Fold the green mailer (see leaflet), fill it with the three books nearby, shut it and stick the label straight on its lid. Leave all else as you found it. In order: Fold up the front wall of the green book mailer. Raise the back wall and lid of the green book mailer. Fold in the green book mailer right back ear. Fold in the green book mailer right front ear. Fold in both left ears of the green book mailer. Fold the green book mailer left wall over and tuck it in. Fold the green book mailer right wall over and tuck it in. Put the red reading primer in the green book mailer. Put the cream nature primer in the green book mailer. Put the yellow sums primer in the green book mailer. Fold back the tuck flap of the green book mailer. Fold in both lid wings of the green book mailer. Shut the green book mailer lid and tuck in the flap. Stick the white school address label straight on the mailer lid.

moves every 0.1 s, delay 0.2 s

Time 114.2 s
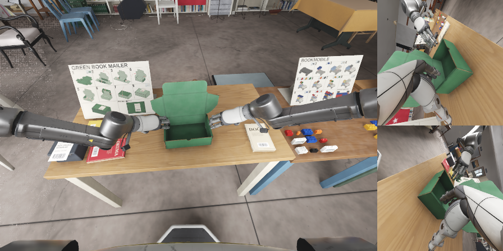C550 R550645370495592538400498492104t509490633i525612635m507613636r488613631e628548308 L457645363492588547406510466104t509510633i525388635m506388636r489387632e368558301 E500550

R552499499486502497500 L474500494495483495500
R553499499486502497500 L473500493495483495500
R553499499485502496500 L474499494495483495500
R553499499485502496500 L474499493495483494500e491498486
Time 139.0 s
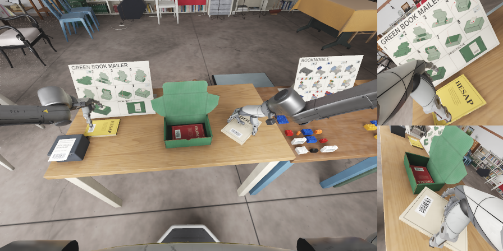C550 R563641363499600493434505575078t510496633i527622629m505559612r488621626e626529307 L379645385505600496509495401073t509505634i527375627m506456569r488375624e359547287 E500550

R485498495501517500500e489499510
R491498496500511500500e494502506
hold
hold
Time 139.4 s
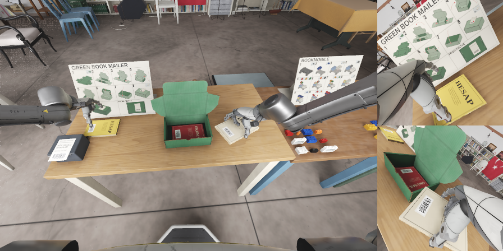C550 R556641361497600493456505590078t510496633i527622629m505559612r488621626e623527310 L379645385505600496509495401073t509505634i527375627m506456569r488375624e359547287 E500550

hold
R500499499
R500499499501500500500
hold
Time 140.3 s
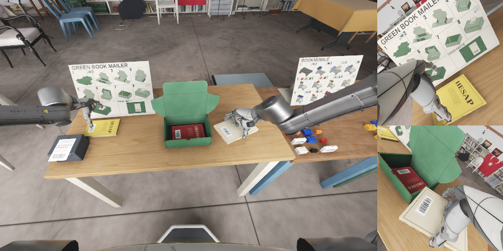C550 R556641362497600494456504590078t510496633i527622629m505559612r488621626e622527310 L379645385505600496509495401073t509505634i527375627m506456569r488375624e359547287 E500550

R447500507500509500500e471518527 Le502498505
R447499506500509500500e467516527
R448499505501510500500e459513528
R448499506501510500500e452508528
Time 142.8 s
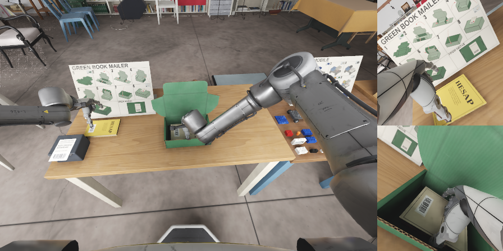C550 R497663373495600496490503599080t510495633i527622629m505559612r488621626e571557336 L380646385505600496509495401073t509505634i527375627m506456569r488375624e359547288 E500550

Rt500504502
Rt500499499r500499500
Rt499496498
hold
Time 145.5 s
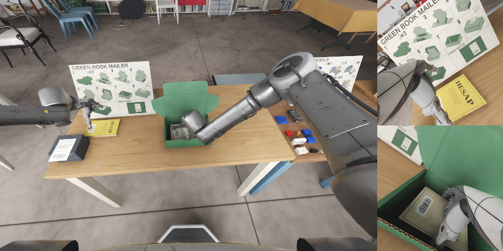C550 R497664373495600496490504599084t509490633i527622629m505559612r488621626e571557336 L380646384505600496509495401087t508518630i526373629m506456569r487370626e359547288 E500550

L501499499
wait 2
R501489499 L502519497
R501478499e499482502 L502539495500501500500
R501473499e499476502 L502543495
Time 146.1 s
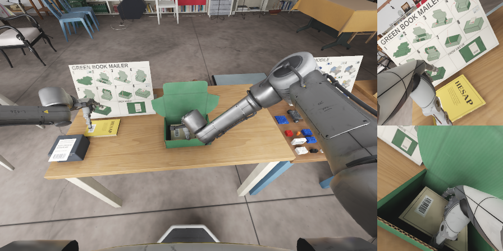C550 R497663372495600495490504599084t509490633i527622629m505559612r488621626e572556336 L380646385505600496509496401087t508518630i526373628m506456569r487370626e359549288 E500550

R501472499 L502536496
R501475499 L502523497
R501486499 L501509498
Rt500501500
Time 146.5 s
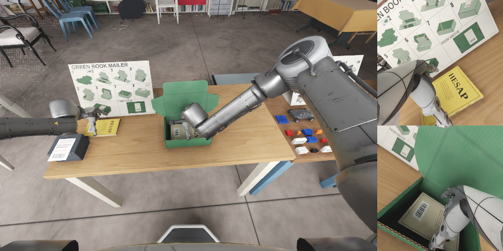C550 R497652372495600495490504599084t509489633i527621629m505559612r488621626e573545336 L381663383506600495508495400087t508518630i526373628m506456569r487370626e361560289 E500550

Rt500502501
R501499499 L501499499
R510486498t500502501 L501503499
R523470496 L502509498
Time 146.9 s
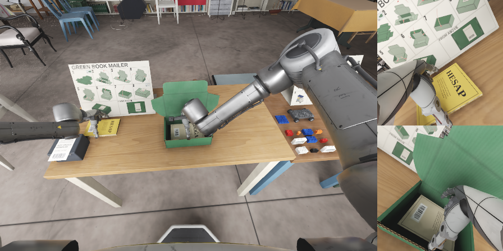C550 R497650372495600495490504599084t509490633i527621629m505559612r488621626e573545336 L380664383506600496508495400087t508518630i526373628m506456569r487370626e361561289 E500550

R532470493e530473492 L502508497
R537482492e529481491
R539491492
R539495492
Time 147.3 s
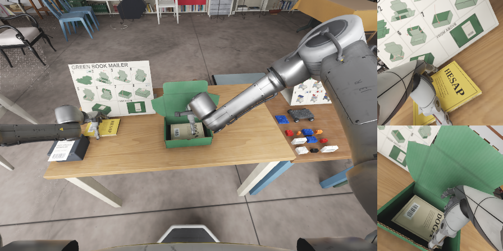C550 R507640371495600496490504599082t509492634i527621629m505559612r488621626e585535333 L381667383505600496508495400087t508518630i526373628m506456569r487370626e361564289 E500550

R539495492
R539495492e530492486 L501499499
R538493491500497501500
R537490492501493502500
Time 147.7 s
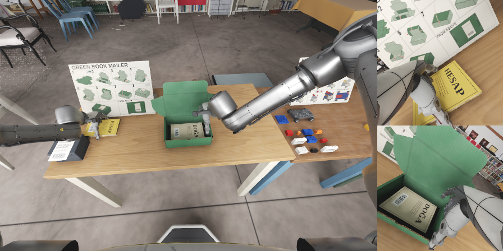C550 R523638368495600496490504599082t509492634i527621629m505559612r488621626e600533327 L380667383506600496508495400087t508518630i526373628m506456569r487370626e361564289 E500550

R535488492502489503500
R530486494503485504500
R524486494504483504500
R520487495504483505500e529497474
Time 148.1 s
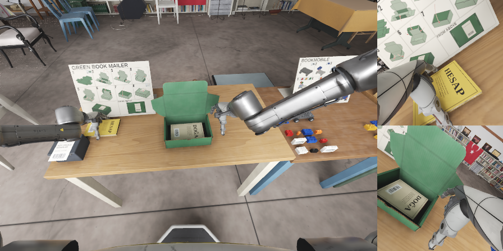C550 R538634365492600497477501597082t509492634i527621629m505559612r488621626e617531315 L380668383506600496508495400087t508518630i526373628m506456569r487370626e361564289 E500550

R518486496503483505500
R517486496503483505500
R518486496504483505500
R518487495504483505500 L501499499
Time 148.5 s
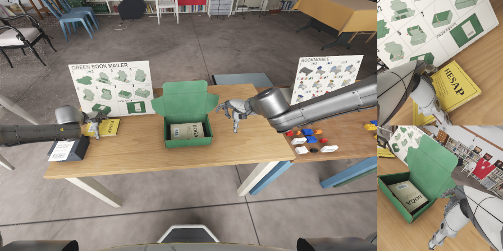C550 R546628363487599500454493588082t509492634i527621629m505559612r488621626e629529304 L380667383506600496508495400087t508518630i526373628m506456569r487370626e361564290 E500550

R514490497502487504500
hold
R500499500500499501500
hold
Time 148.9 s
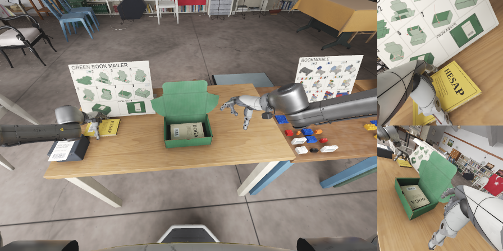C550 R551623362481598501437486576082t509492634i527621629m505559612r488621626e635530297 L380667383505600496508495400087t508518630i526373628m506456569r487370626e361564290 E500550

hold
hold
hold
R501499499
R502499498 L500499499
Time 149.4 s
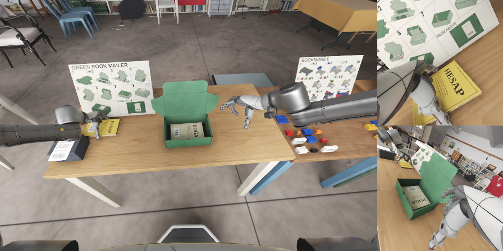C550 R551623362480598502437486576082t509492634i527621629m505559612r488621626e635531297 L380667383505600496508495400087t508518630i526373628m506456569r487370626e361564290 E500550

hold
hold
hold
Lt502485503i500510505r501512505
Lr502513505
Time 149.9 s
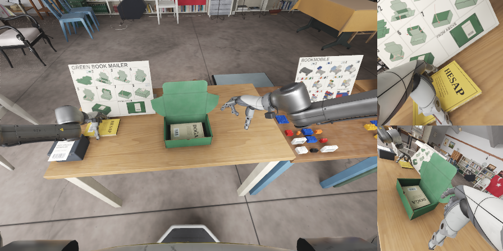C550 R552623362480598501437486576082t509492634i527621629m505559612r488621626e636531296 L380667383505600496508495400087t508518630i526373628m506456569r487371626e361564290 E500550

Lt502485503i501511505r501513505
Lt503483501i501511504r501513504
Lt503480501i501512505r501513504
Lt503480501
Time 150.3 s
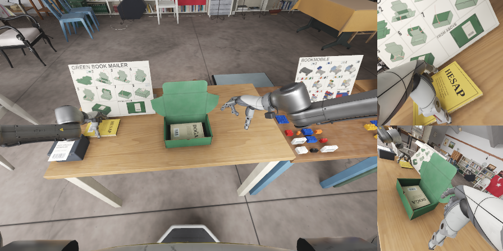C550 R552623362480598502437486576082t509492634i527621629m505559612r488621626e636531296 L380667383505600496508496400074t509507633i527378631m506456569r488380630e361564289 E500550

Lt503482501i500514505r500514504
Lt503483501
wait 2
L502487498
L504474497
L512463497
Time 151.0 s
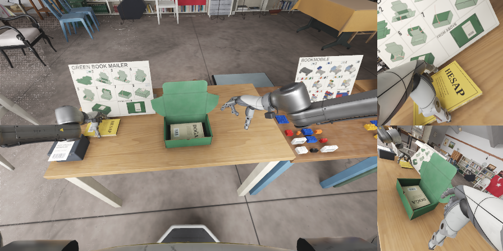C550 R552623362480598501437486576082t509492634i527621629m505559612r488621626e636531296 L381666383505600496508496400072t510505633i527378631m506456569r489380630e361563289 E500550

L523459495
R501499499 L532457494
L538460493e500477503
L543471486e501485503
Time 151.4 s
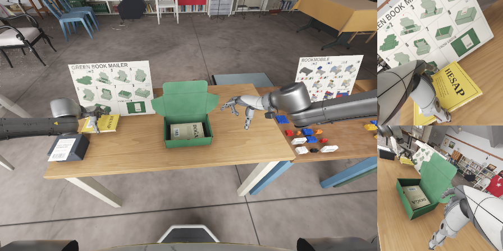C550 R552623362480598501437486576082t509492634i527621629m505559612r488621626e636531296 L389650381505600496509496400072t510505633i527378631m506456569r489380630e358553287 E500550

L546482478e501495501
L548491472e501502503
L548496470e503507506
L548498469e505509509
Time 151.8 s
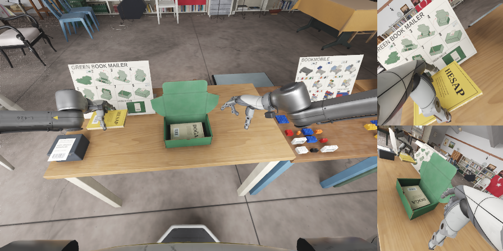C550 R552623362480598501437486576082t509492634i527621629m505559612r488621626e636531296 L408641373505600496509496400072t510505633i527378631m506456569r489380630e358549286 E500550

L548498469e507511511
L547498470e509514513
L547498470500500500500e511515516
L547499469e515517520
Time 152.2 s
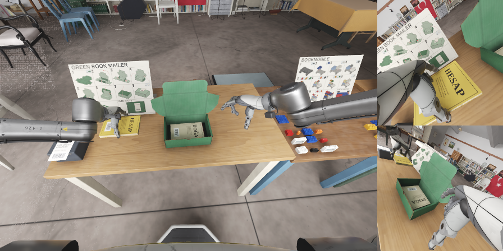C550 R552623362480598501437486576082t509492634i527621629m505559612r488621626e636531296 L425641362505600496509496400072t510505633i527378631m506456569r489380630e360554290 E500550

L544498472e516515521
L528498482499500499500
hold
hold
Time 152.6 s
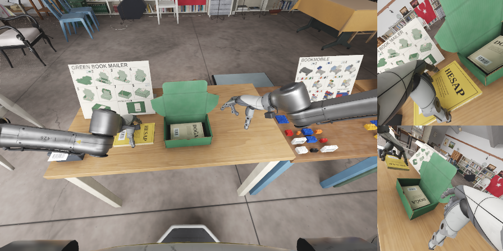C550 R552623362480598501437486576082t509492634i527621629m505559612r488621626e635531296 L445640350506600497509496401072t510505633i527378631m506456569r489380630e365560296 E500550

L499499499
L503499500
L521499507
L540499515
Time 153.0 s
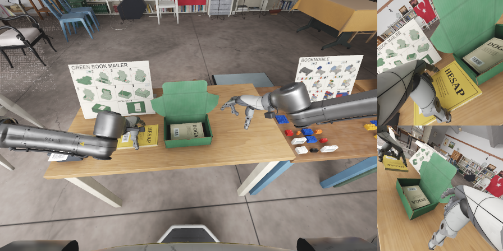C550 R552623362480598502437486576082t509492634i527621629m505559612r488621626e636531296 L446641350506600496509495401072t510505633i527378631m506456569r489380630e366560297 E500550

L551500518e541514540
L552499519e544510539
L551499518e546511535
L550498517e547511531
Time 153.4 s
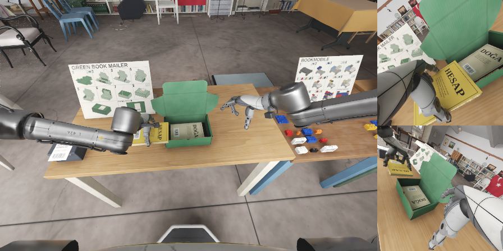C550 R551623362480598501437486576082t509492634i527621629m505559612r488621626e635531296 L465641357506600495509495401072t510505633i527378631m506456569r489380630e380565312 E500550

L549498517e547510527
L549500517e550508525
L548501518501500500500e549508521
L544504518e545509516
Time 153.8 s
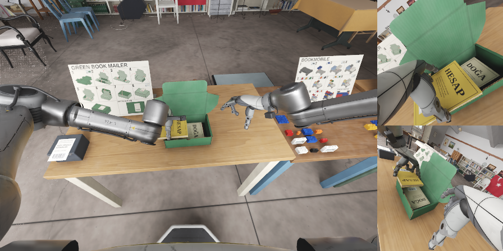C550 R552623362480598502437486576082t509492634i527621629m505559612r488621626e635531296 L484641364506600495509495401072t510505633i527378631m506456569r489380630e400569324 E500550

L531511515e534512509
L516519511e521515503
L504523506e511516499
L499523502e506516497
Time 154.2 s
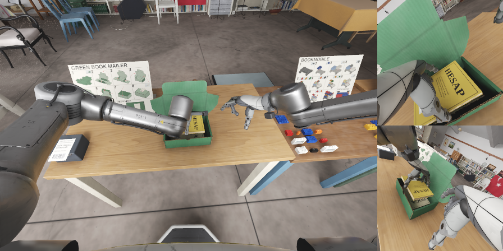C550 R551623362480598502437486576082t509492634i527621629m505559612r488621626e635531296 L500647372505600495509495401072t510505633i527378631m506456569r489380630e415574328 E500550

L498520500e505514497
L499517499e504512497
L499514499e503510497
L498511499e503508498
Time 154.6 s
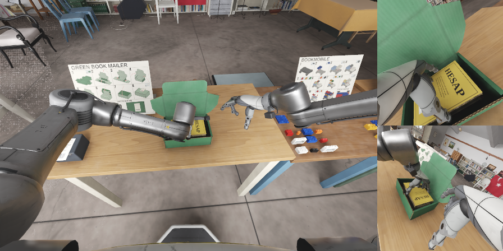C550 R551623362480598501437486576082t509492634i527621629m505559612r488621626e635530296 L501655373505600496509495401072t510505633i527378631m506456569r489380630e417579327 E500550

hold
hold
L499499499
hold
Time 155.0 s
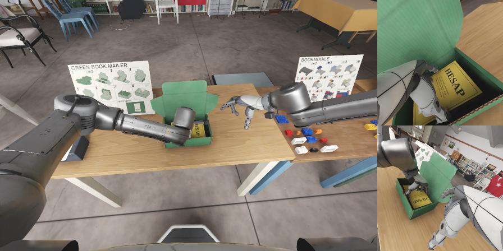C550 R551623362480598501437486576082t509492634i527621629m505559612r488621626e635531296 L501659373505600496509496401072t510505633i527378631m506456569r489380630e417581327 E500550

hold
hold
L498500499
L497500499
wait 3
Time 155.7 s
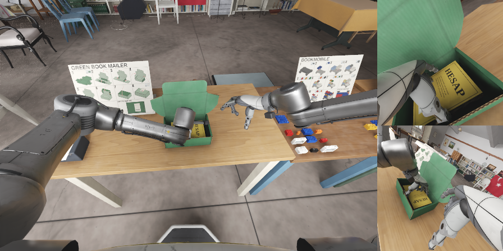C550 R551623362480598501437486576082t509492634i527621629m505559612r488621626e635531296 L500659373505600496509496401072t510505633i528378631m506456569r489380630e417581327 E500550

Lt499504500i500501500r500500501
Lt500498502i500501500r500500501
Li500499500r500501500
Lt501496501r500501500
Lt500500499
Lt500503499r500501500
